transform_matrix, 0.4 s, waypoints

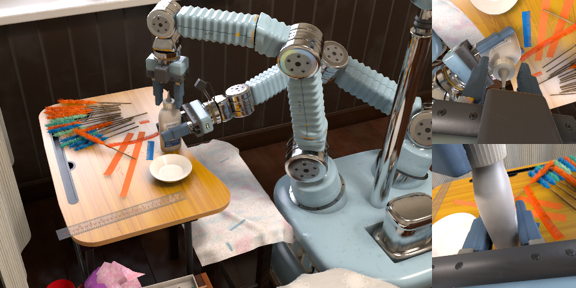R 213 558 62, 0 98 -21, 100 0 0, 34. L 213 541 154, 0 0 -100, 64 77 0, 43. Camera -909 877 894, 74 -31 -60, -38 -93 1
right matrix: 0.001 1.000 0.005 0.213 0.212 -0.005 0.977 0.558 0.977 0.000 -0.212 0.062; gripper: 0.034
left matrix: -0.770 0.638 -0.002 0.213 0.638 0.770 0.003 0.541 0.004 0.001 -1.000 0.154; gripper: 0.043

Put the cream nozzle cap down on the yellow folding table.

right matrix: 0.000 1.000 0.005 0.213 0.212 -0.005 0.977 0.558 0.977 0.001 -0.212 0.063; gripper: 0.030
left matrix: -0.377 0.926 -0.001 0.213 0.926 0.377 0.003 0.541 0.003 0.000 -1.000 0.153; gripper: 0.001
